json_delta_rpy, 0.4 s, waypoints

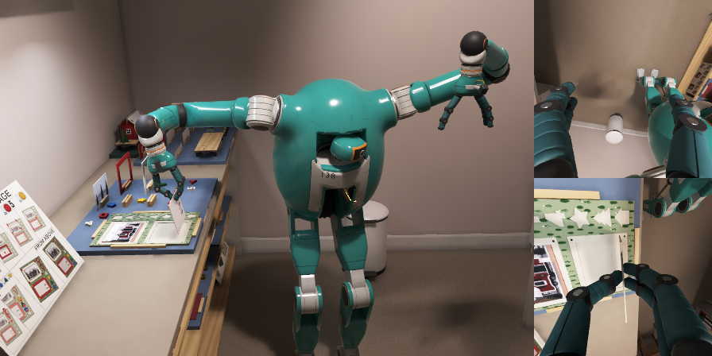R 159 -548 134, 5 25 -97, 15 96 25, 0, tips 0 -7 145, 12 7 146, -12 7 146. L 269 348 335, 0 0 -100, 0 -100 0, 126, tips 0 75 145, 12 -74 147, -12 -74 147. Base. Camera 1666 -434 745, -93 11 -35, 13 99 -3

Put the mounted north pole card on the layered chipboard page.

{"right": {"position": {"x": 11.4, "y": 6.0, "z": -0.3}, "rotation": {"roll": 1.1, "pitch": -0.8, "yaw": -0.6}, "thumb": {"thumb_x": 0.0, "thumb_y": 10.2, "thumb_z": -4.9}, "index": {"index_x": 0.0, "index_y": -8.9, "index_z": -3.9}, "middle": {"middle_x": 0.0, "middle_y": -7.7, "middle_z": -3.1}}, "left": {"position": {"x": -0.3, "y": 0.1, "z": 0.0}}, "base": {"forward": 0.0, "left": -0.1, "turn_left": 0.0}}
